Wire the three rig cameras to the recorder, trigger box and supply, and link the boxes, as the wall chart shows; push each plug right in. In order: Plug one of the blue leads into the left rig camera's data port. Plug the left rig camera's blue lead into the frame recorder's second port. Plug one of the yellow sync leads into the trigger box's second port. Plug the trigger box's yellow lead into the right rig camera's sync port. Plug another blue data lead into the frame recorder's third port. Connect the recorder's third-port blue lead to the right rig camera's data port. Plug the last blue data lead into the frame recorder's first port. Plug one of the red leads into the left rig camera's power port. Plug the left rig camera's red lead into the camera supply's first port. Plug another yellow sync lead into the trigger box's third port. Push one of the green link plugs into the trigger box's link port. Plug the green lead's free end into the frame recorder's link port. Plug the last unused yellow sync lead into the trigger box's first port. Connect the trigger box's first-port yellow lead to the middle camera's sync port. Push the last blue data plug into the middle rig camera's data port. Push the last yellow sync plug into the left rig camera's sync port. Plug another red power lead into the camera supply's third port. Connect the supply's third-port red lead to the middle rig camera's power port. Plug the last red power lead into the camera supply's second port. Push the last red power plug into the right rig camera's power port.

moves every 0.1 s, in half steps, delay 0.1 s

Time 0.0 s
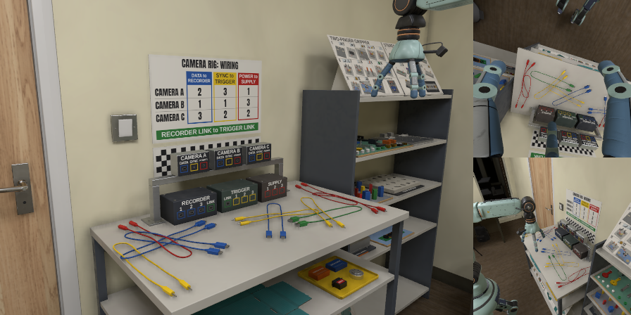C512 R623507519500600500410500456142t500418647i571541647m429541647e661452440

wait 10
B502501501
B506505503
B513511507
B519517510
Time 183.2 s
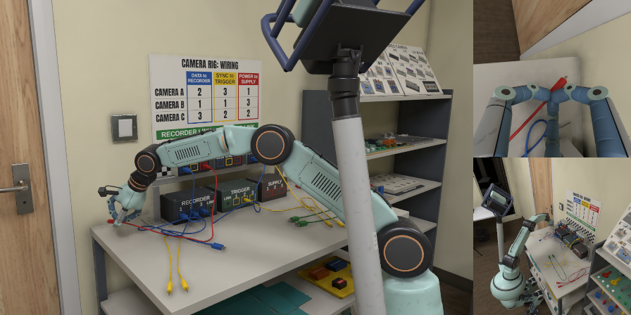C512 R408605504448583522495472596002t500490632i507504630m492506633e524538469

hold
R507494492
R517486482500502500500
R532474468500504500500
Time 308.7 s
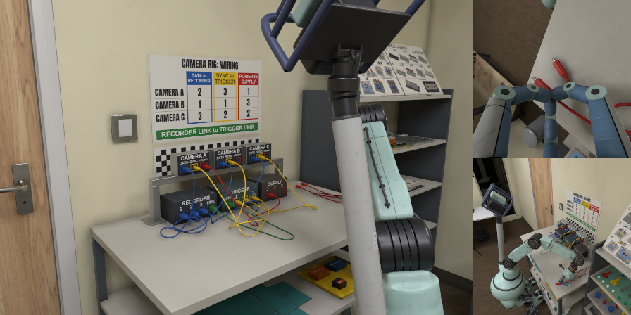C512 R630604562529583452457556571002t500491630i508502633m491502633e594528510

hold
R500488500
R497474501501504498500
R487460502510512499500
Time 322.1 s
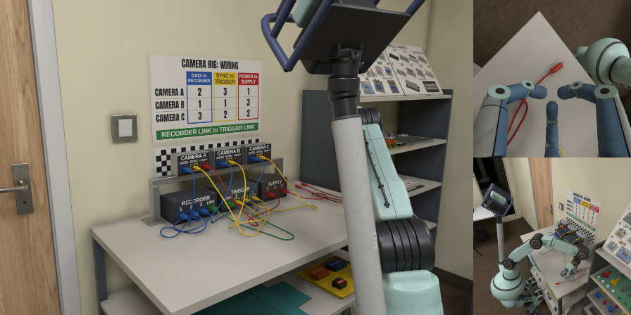C512 R618598566525583450440473425018t500483633i515509632m485509632e592530512

R500512500500500500500
hold
hold
hold
R504506493500502500500
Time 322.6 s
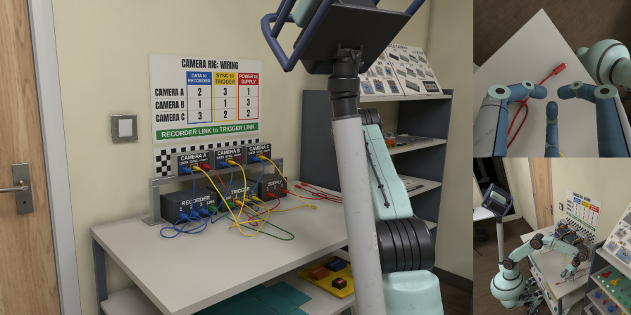C512 R618600566525583450440472425018t500483633i515509632m485509632e592531512

R511514485500504500500
R518524473500506500500
R521532466500508500500
R521534466500506500500
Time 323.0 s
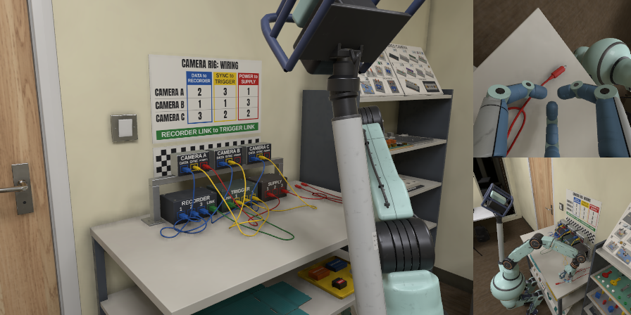C512 R621603563523583449438472426018t500483633i515509632m485509632e593529511

R518534473500504500500
R512530484
R507524492
R502516497
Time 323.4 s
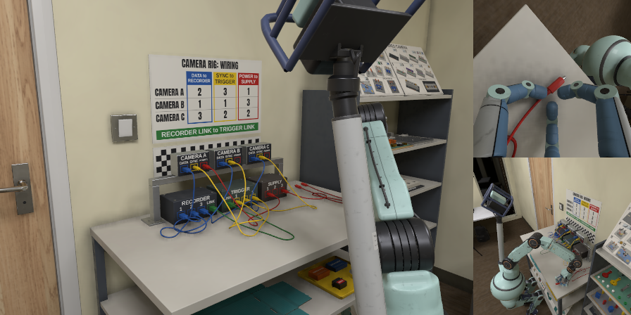C512 R624610557522583448436472429018t500483633i515509632m485509632e594527509

R501510498
hold
R500504500m500500501
Rt500499500m500499501
hold
Rt500504500i496497500m504497500
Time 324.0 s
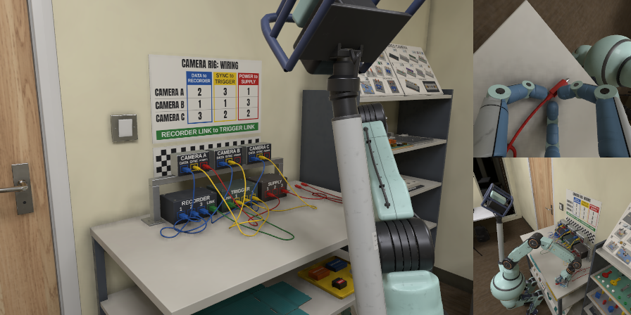C512 R625613556522583448436472429018t500484632i515509632m486509632e594528509

hold
Rt500504500i496497500m504497500
Rt500504500i501500500m504497500
Rt500504500i501501500m504497500
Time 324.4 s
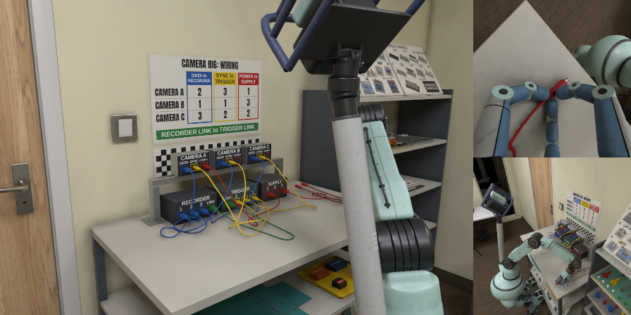C512 R625613556522583448436472429011t500487632i513507632m489507633e594528509

Rt500499500m504497500
Rt500500499i499499500m501499499
R500502500t500503498i495497498m504497497
Ri494497497m504497496
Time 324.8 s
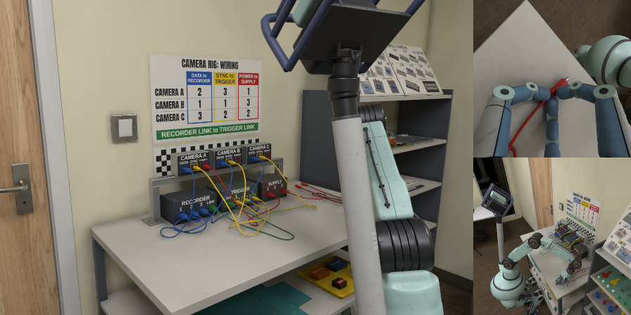C512 R624613556522583448436472429009t500488632i514508632m492505633e594528509

R500504500
R500506500
hold
R500508500
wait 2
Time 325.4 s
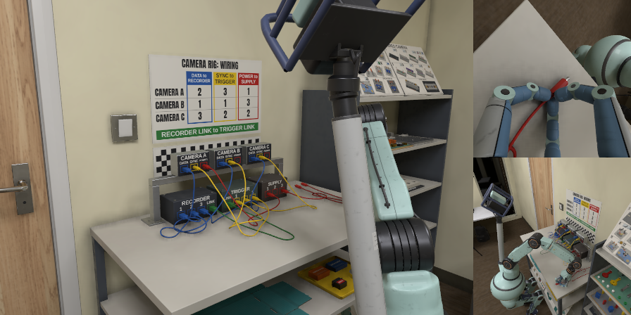C512 R624613557522583448436472429006t500489632i511506629m493505632e594528510

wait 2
R500504500
R500498500
R500490500
R500482500t500504498m504496496
R500472500t500503498
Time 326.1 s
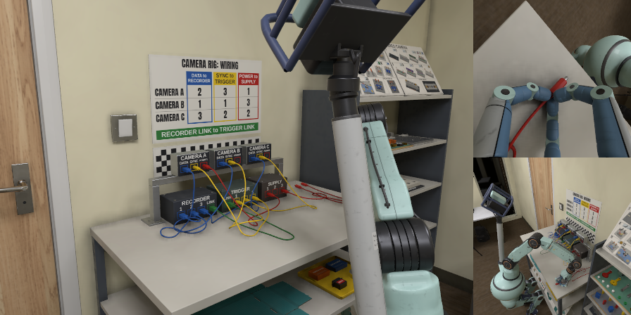C512 R624612557522583448436472429005t500489632i509506629m492505633e594527509

R500466500
R500472500t500503498i500500501
R500480500m504496497
R502490501
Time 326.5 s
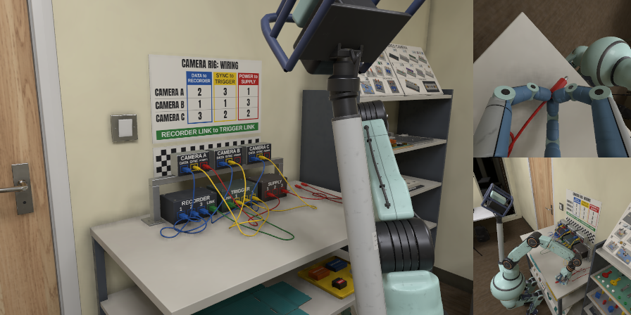C512 R624605556522583448436472429003t500490632i508505629m492506633e594526507

hold
R500500500
hold
R500498500
R500488500
R497474498503502499500
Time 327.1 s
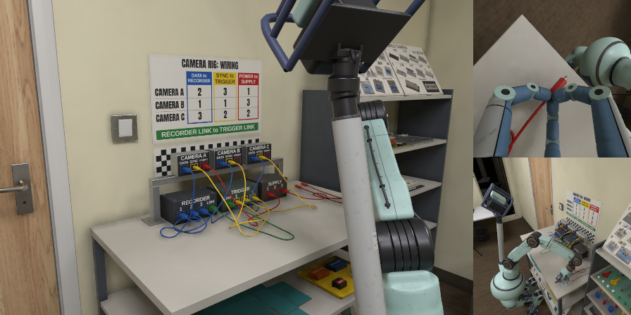C512 R625604557522583448436472429003t500489632i508505629m492505633e594526507

R485458498508510493500
R469444498517520487500
R452436500530534480500
R438432499539544476500
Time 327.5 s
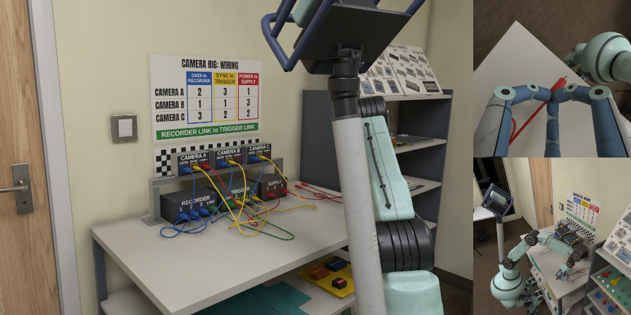C512 R621596557522585452429481432003t500489632i508505629m492505633e592521503

R434432499541548477500
R434434499540550482500
R434432499542552487500
R434434499542554491500
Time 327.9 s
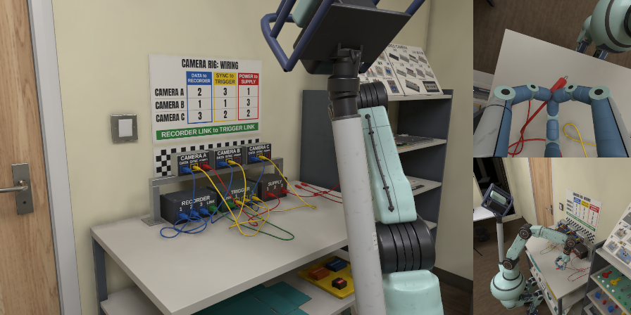C512 R607581557524593471409512460003t500489632i508505629m492505633e585512488

R434438499540556498500
R431444500540556502500
R424460500538558506500
R418478499535558511500
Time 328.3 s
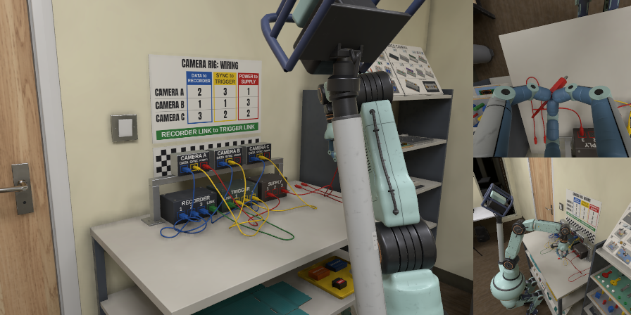C512 R592567558521598492402521506003t500489632i508505629m492506633e582506475

R413492499534556517500t500504498i499499500m505496496
R412496501533556519500t500505497m506495495
R409500502530558524500i498499499m507495495
R411502503528558527500t500505497
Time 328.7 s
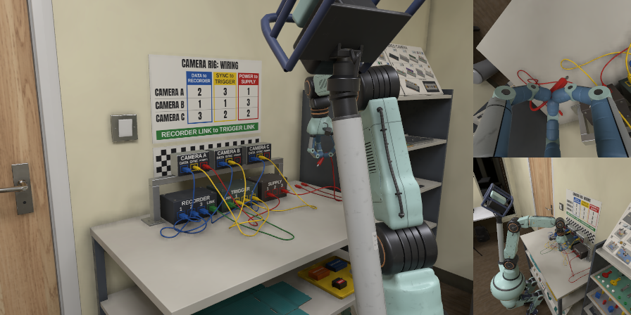C512 R573564559512599511414505550003t500490632i507504629m493506633e581503465

R412500501523558532500
R412500501520556534500t500505497
R414500502518554538500
R412502501516554541500
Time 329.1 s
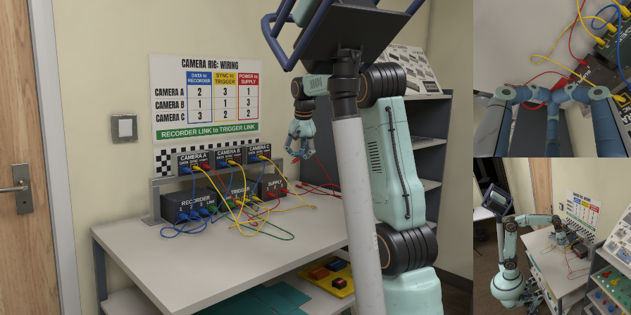C512 R556564559501597525440480578002t500490632i507504629m493506633e582501459

R414500502512552544500
R416500503508552546500
R417502504506550547500
R418502502503548548500
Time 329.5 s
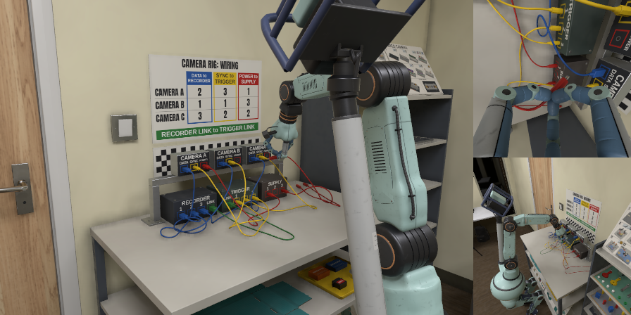C512 R534564560483590539491459591002t500490633i507504629m493506633e583501457

R418502502499546550500
R422504504497542549500
R438508508497530537500
R455514511497518526500
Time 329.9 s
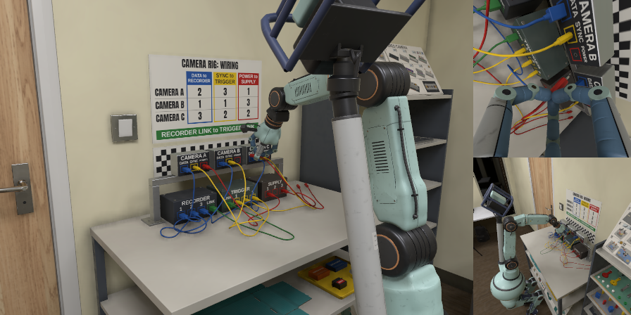C512 R518564561470583547531462587002t500490632i507504629m493506633e583501458

R471520515499508513500
R481524517500502504500t500504498i500500501m505495496
R489518515
R494512510
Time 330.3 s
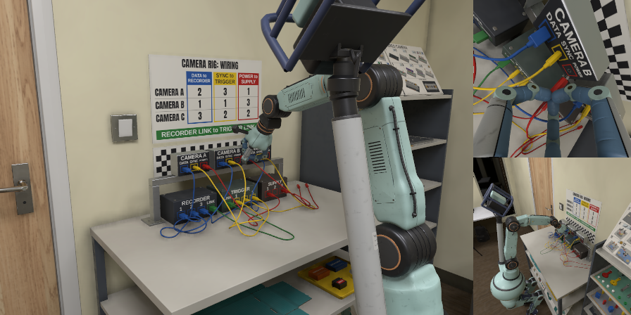C512 R508568564463578550548470582002t500491633i507504629m493506633e580502461

R497506505
hold
hold
R496502507499502497500
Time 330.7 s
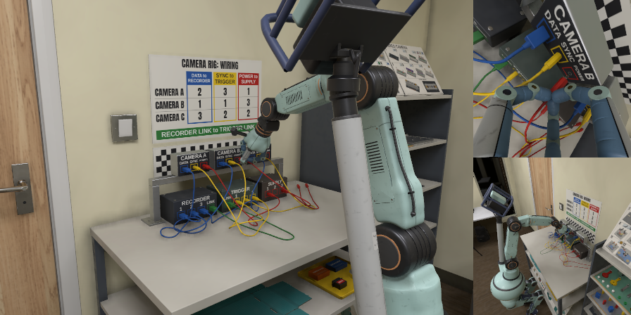C512 R507570566463578550547470583002t500491633i507504630m493506634e579503463

R492504514498502496500
R491506511497502498500
R496502507497502498500
R500502504
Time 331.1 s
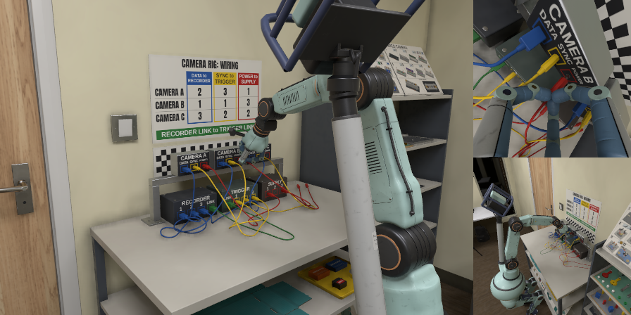C512 R506570568465580549548470582002t500491633i507504630m493506634e577504465

R500506504
R500506504
R500504504
R499502506
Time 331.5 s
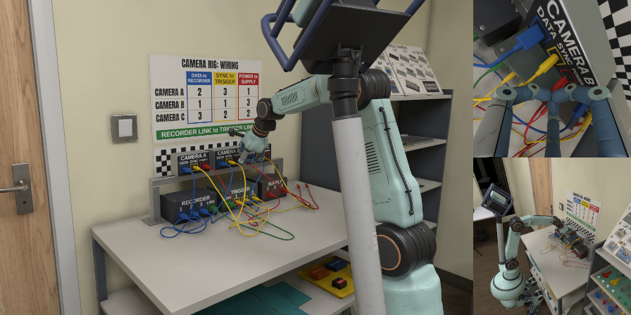C512 R506571568466580549548470583002t500491633i507504630m493506634e576504467

R496502507
R494500506t500505497i499499500m506494495
R493498508i498499499m507494494
Ri497499499
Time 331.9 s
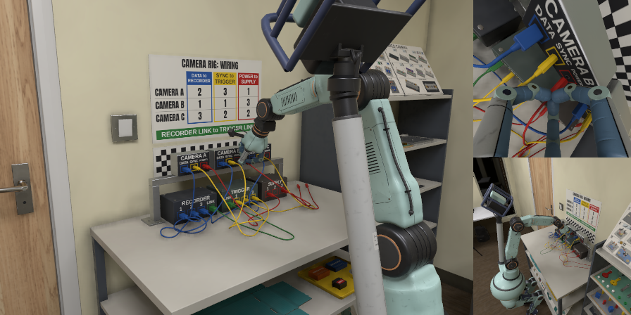C512 R506572569466580549548470583002t500491633i507504630m493506634e576505467

hold
Ri498499499
Rm508494494
R494502506t500507496i497498498m509493493
R492502509t500508495i496498497m510492492
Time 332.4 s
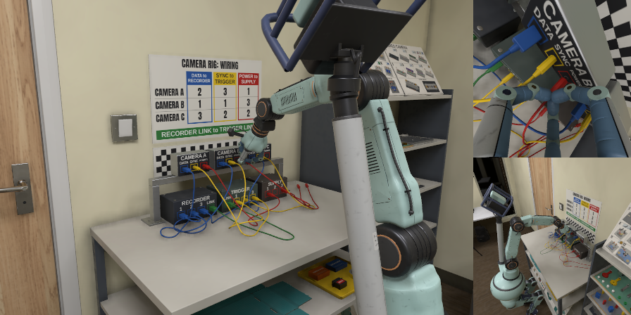C512 R505571569466580549548470583002t500490633i507504629m493506634e575505468

R490500513
R488500516i496498497m510492491
R486502517
hold
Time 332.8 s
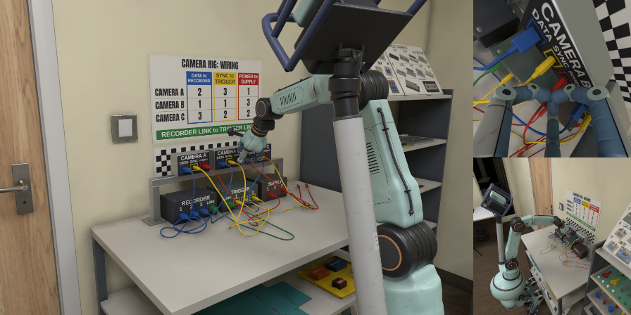C512 R505571570466581548548471583001t500490633i506503629m493506634e575505469

hold
hold
R496502507
R501502503
